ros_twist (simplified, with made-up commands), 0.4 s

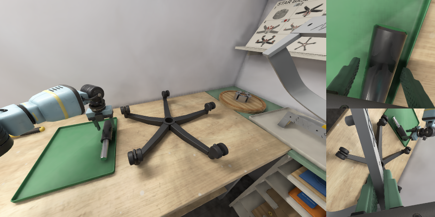R 411 -307 491, 16 64 -75, 18 73 66, 11. L 625 318 54, -1 1 -100, 30 -95 -1, 64. Base. Head 0 35. Camera 185 0 485, 82 0 -57, 0 -100 0

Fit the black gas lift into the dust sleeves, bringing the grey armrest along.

right_twist: {linear: {x: 0.000, y: 0.000, z: 0.000}, angular: {x: 0.00, y: 0.00, z: 0.00}}
right_gripper: {position: 0.000}
left_twist: {linear: {x: 0.000, y: 0.000, z: -0.073}, angular: {x: 0.00, y: 0.00, z: 0.00}}
left_gripper: {position: 0.064}
cmd_vel: {linear: {x: 0.000, y: 0.000}, angular: {z: 0.000}}
head: {pan: 0.00, tilt: 0.00}
